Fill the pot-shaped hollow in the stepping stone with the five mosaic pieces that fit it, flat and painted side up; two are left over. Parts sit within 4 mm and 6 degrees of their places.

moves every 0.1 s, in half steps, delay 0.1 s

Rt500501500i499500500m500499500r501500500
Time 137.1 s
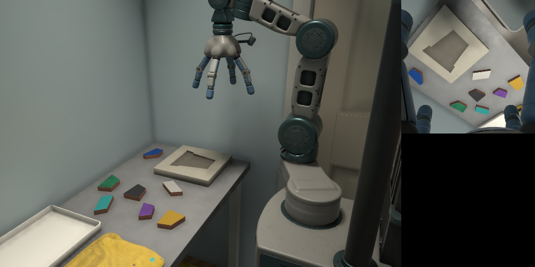C522 R517571509500600500455500411161t500407658i593500658m500593658r407500658e577532479

R495502497500498500500t500512500i488500500m500488500r512500500
R491506494500496500500
R481516487500490500500t500511500i489500500m500489500r511500500
R472526481500486500500t500510499i490500499m500490499r510500499
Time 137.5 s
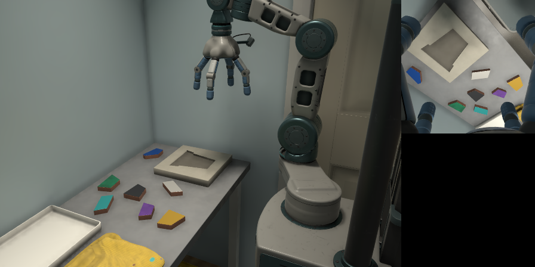C522 R515573508500600500458500409144t500419658i582500658m500582658r418500658e576532479

R463538475500480500500t500511500i489500500m500489500r511500500
R454550470500478500500t500511500i489500500m500489500r511500500
R451560469500476500500t500512500i489500500m500489500r511500500
R449564467500474500500t500511500i489500500m500489500r511500500
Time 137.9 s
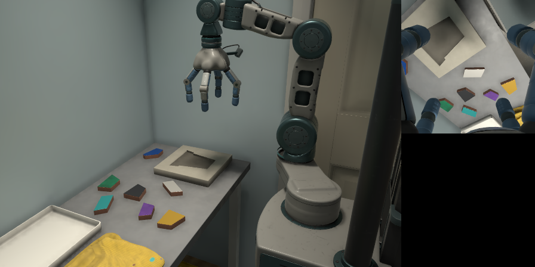C522 R506583502501600500473500404119t500432658i570500658m500570658r430500658e573532480

R451568467500474502500t500511500i489500500m500489500r511500500
R449572467500474502500t500512500i489500500m500489500r511500500
R451576467500474502500t500505500i489500500m500489500r511500500
R449576467500474502500t500505500i496500500m500496500r504500500
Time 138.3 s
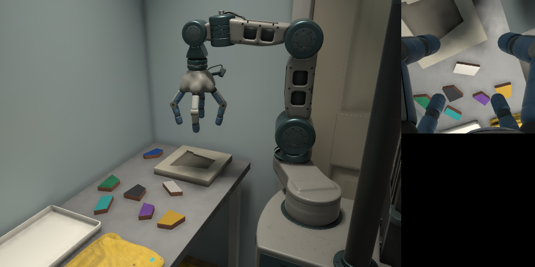C522 R495598495500600500492500400093t500446658i557500658m500557658r443500658e566532481

R451578467500474502500i495500500m500495500r505500500
R451582467500476500500t500505499i496500499m500496499r504500499
R449584469500476500500t500509499i487500498m500487498r513500498
R449584469500474502500t500503499i495500499m500495499r505500499
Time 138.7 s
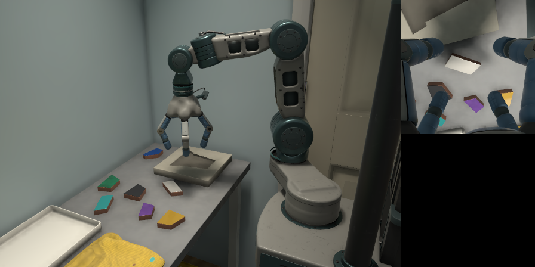C522 R485615488501600500510500401081t500450657i551500657m500551657r449500657e554533481

R456576470498476502500t500498500i501500500m500501500r499500500
R463566475498480502500
R473548485500486502500
R482530489500492502500
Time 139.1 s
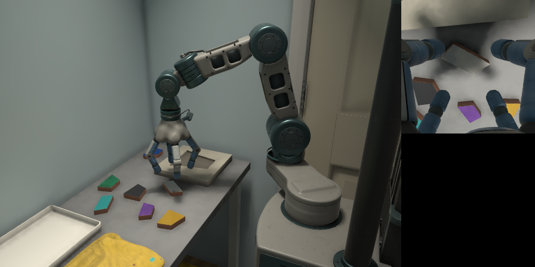C522 R477629482501600500525500403083t500449657i551500657m500551657r449500657e542535480

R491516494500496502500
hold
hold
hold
